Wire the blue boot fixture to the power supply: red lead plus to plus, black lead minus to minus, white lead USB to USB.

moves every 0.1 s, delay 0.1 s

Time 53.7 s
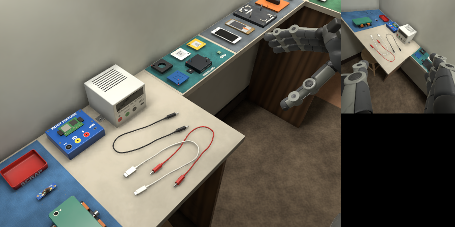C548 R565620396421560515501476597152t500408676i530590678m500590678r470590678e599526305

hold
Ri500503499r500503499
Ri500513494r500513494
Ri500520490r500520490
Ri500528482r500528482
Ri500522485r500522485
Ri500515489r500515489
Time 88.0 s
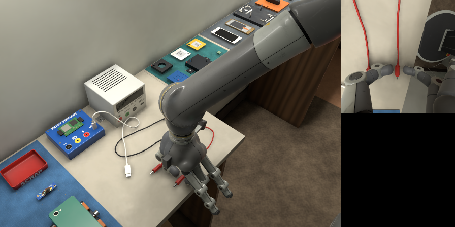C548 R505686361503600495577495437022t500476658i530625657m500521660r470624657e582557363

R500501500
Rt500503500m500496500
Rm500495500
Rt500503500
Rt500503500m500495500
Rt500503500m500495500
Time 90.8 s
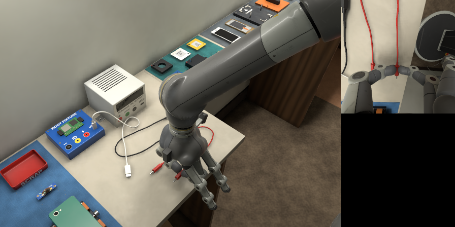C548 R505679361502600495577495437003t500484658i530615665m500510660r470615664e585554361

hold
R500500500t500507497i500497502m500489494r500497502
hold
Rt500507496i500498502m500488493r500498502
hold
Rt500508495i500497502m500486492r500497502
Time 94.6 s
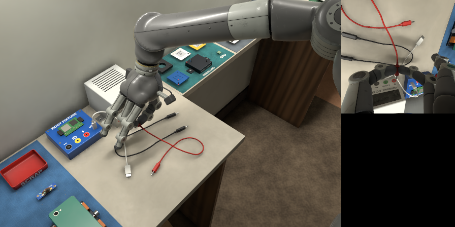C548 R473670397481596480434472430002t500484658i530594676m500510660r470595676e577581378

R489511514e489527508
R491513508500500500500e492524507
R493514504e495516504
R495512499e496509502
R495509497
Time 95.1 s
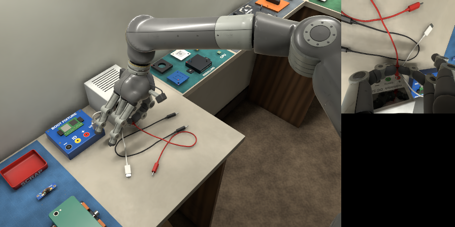C548 R468676403482596479433472431002t500484658i530594676m500510660r470595676e572594382

R496505497
R498502498
hold
hold
R500500500
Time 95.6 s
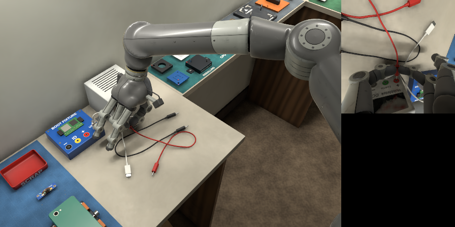C548 R466679402481596480433473431002t500484658i530594676m500510660r470595676e570596383

hold
R500500500
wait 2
R499500501
R498500502
R498500503
R498500503500500501500
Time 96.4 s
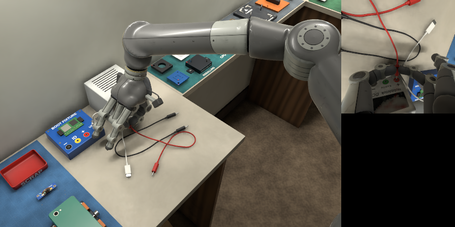C548 R465679402481596480433473431002t500484658i530594676m500510660r470595676e570596383

R497500502
R497500502
R498500502
R499500501
hold
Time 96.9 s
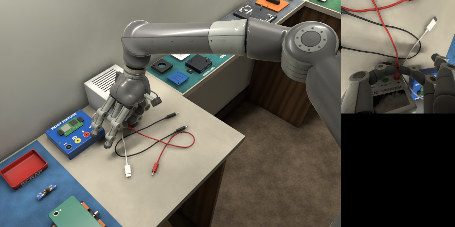C548 R464679403481596480434472431002t500484658i530594676m500510660r470595676e569597382

hold
Rt500510494i500505498m500485490r500505498
Rt500516490i500506497m500475483r500506497
R499500501501500500500t500520487i500503498m500470477r500503499
R498500502i500499500r500499500
R497499503501501501500t500520486i500497501m500469476r500497502
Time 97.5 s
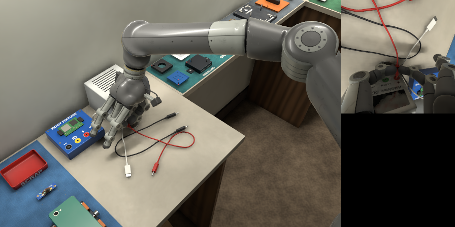C548 R464679404481596480434472431002t500484658i530599674m500510661r470599674e569597382

R495500504i500497502r500496502
R495499505
R494499506
R493499507e493508500
R492499508e494511501
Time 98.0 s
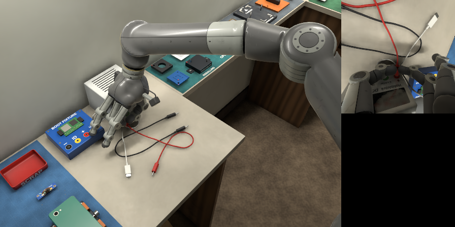C548 R463679405480596481433472431001t500485658i530595676m500510661r470595676e567598382

R494499506e495510501
R494499506e496509501
Re495505500
hold
R496499504
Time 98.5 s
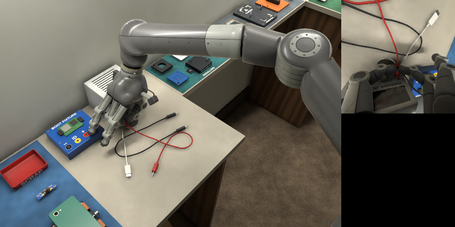C548 R462679406480596481433472431001t500485658i530595676m500510661r470595676e567602383

R497499503
R499499501
R501499500
Rt500514490i500507496m500477483r500507496
Rt500503497i500517491m500495494r500517491
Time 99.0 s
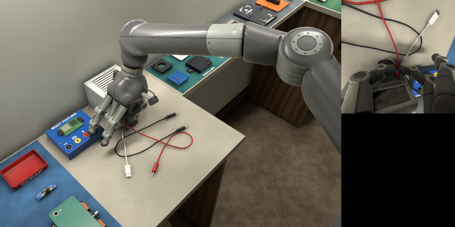C548 R462679406480596481433472431001t500485658i530595676m500510661r470595676e568601383

Rt500494500i500522486m500509499r500522486
Rt500493500i500520486m500511499r500520487
Rt500492501i500515489m500512500r500514489
R500500499t500496500m500506500r500509492
Ri500505496m500501500
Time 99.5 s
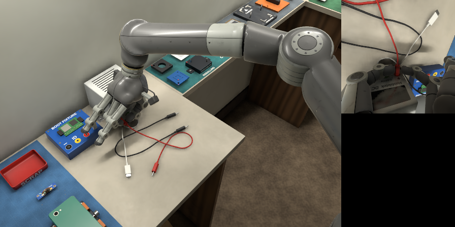C548 R462679406480596481433472431013t500480658i530617663m500517660r470618662e568601383

Rr500505496
Rr500505496
hold
Rr500503497
hold
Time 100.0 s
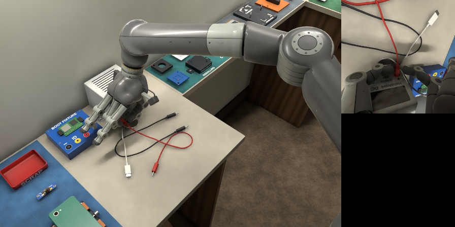C548 R462679405480596481433472431019t500477658i530624657m500520660r470623658e568601383

hold
R502497500t500499500m500502500
R503494499
R506490498501499500500
R508488496503497501500
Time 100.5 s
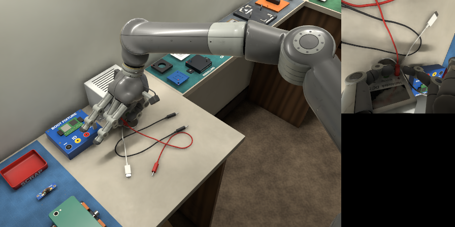C548 R463678405480596481433472431020t500477658i530624657m500521660r470625657e569600383

R509487494507493502500
R510489491511488502500
R510493487516483503500e522484500
R510497484520479503500
R511498483520476502500
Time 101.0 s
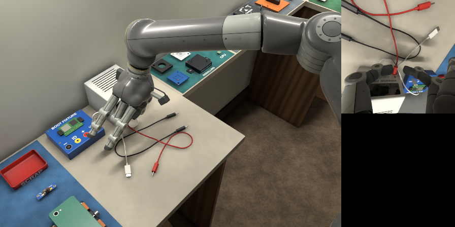C548 R468672401478597494448484416022t500477658i530624657m500522660r470625657e578591383

R511499481519475501500e519487498
R511500481518474500500e518492499
R511499482516472499500e516496500
R511499482513471497500e514499501
R512499481511470495500e511501501
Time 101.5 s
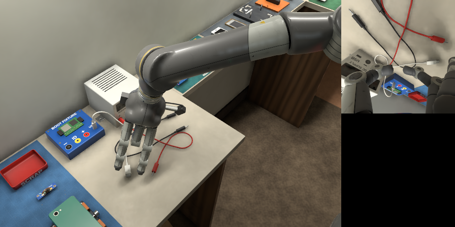C548 R473672392473595518495517402022t500477658i530624657m500522660r470625657e589585382

R512499481509470492500e507502501
R511499481507470490500e503504502
R510499483504471488500e498504502
R510499483502471487500e493503501
R509499483501472485500e487502500
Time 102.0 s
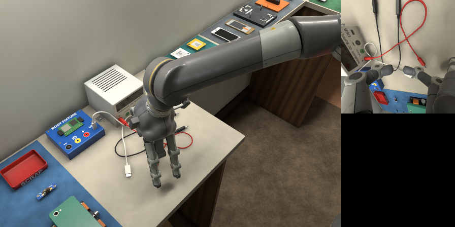C548 R480671382477596518552528419022t500477658i530624657m500522660r470625657e592586383

R509499483500472484500e480501498
R508500484499474483500e476499497
R507501486499476483500e472499496
R505503489499481485500e474500496
R503505491499487489500
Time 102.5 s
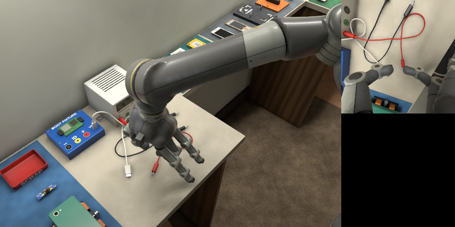C548 R485671373499599511590506458022t500477658i530624657m500522660r470625657e582587382

R502506495499493493500
R501505498499497497500
R500503499500499499500
hold
hold
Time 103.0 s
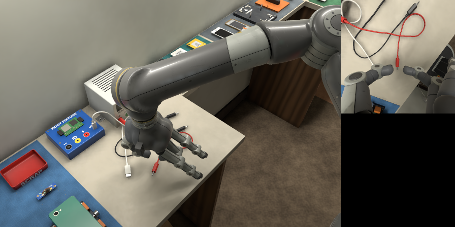C548 R486673370509599511596495471022t500477658i530624657m500522660r470625657e576588381

hold
R501505501
R501511501
R501518502e499512504
R501522502e499515505
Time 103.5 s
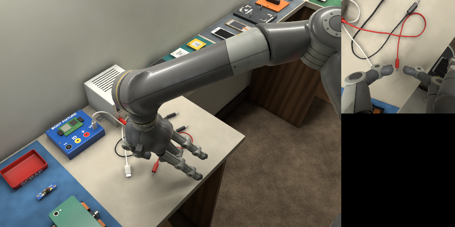C548 R487676370509599511596495471022t500477658i530624657m500522660r470625657e576589382

R501521501e499515505
R501516501e500512504
R501510500
R500505500
hold
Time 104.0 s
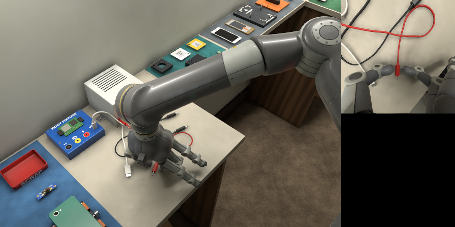C548 R487685371509599511596495471022t500477658i530624657m500522660r470625657e575595384

hold
Rt500504500m500496500
Rt500505500m500495500
hold
Rt500504500m500495500
Rm500495500
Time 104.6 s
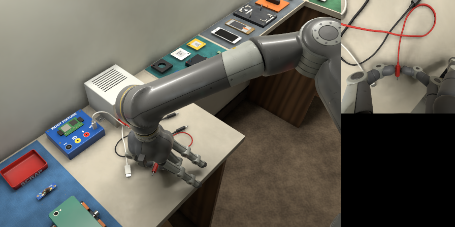C548 R487686371509599511596495471014t500480658i530624657m500518660r470625657e575596384

Rt500503500
Rt500503500m500495500
Rt500504500m500495500
Rt500501500m500499500
Rt500500499i500499501m500498499r500499501
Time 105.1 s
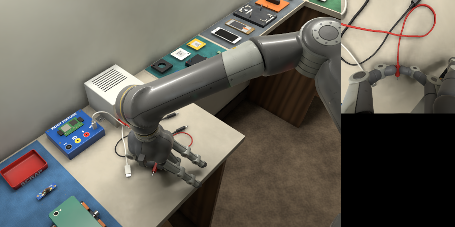C548 R487686371509599511596495471005t500484658i530624657m500512661r470625657e575595384

Rt500502498i500494505m500496497r500494505
Rt500502498i500493506r500493506
Rt500503499i500492506m500495498r500493506
Rt500503499i500492506r500492506
Ri500492506r500492506
Rr500495504
